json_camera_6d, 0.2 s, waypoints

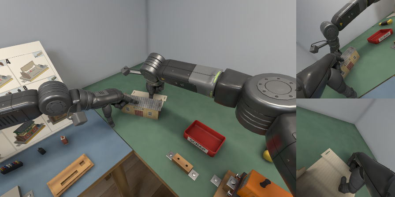R 16 -7 650, 1 81 59, 12 -59 80, 24, tips 17 20 106, 17 74 107, 6 44 75, -10 40 66, -22 39 60. L -86 54 506, 35 60 72, -71 67 -22, 73, tips 15 12 123, 15 -109 122, 6 -44 74, -10 -40 66, -22 -39 60. Base. Head 4 30. Camera 409, -1 -77 -64
{"right": {"position": [0.016, -0.007, 0.650], "rotation": [-0.992, -0.068, 0.102, 0.123, -0.587, 0.800], "gripper": 0.024, "thumb": [0.017, 0.020, 0.106], "index": [0.017, 0.074, 0.107], "middle": [0.006, 0.044, 0.075], "ring": [-0.010, 0.040, 0.066], "little": [-0.022, 0.039, 0.060]}, "left": {"position": [-0.086, 0.054, 0.506], "rotation": [0.609, 0.433, -0.665, -0.712, 0.668, -0.216], "gripper": 0.073, "thumb": [0.015, 0.012, 0.123], "index": [0.015, -0.109, 0.122], "middle": [0.006, -0.044, 0.074], "ring": [-0.010, -0.040, 0.066], "little": [-0.022, -0.039, 0.060]}, "base": [0.000, 0.000, 0.000], "head": [0.070, 0.525]}

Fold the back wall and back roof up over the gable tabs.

{"right": {"position": [0.014, -0.001, 0.647], "rotation": [-0.992, -0.067, 0.103, 0.123, -0.584, 0.803], "gripper": 0.024, "thumb": [0.017, 0.020, 0.106], "index": [0.016, 0.073, 0.108], "middle": [0.006, 0.044, 0.075], "ring": [-0.010, 0.040, 0.066], "little": [-0.021, 0.039, 0.060]}, "left": {"position": [-0.086, 0.055, 0.507], "rotation": [0.609, 0.433, -0.665, -0.714, 0.664, -0.222], "gripper": 0.072, "thumb": [0.015, 0.012, 0.123], "index": [0.015, -0.110, 0.121], "middle": [0.006, -0.044, 0.074], "ring": [-0.010, -0.040, 0.066], "little": [-0.021, -0.039, 0.059]}, "base": [0.000, 0.000, 0.000], "head": [0.070, 0.523]}
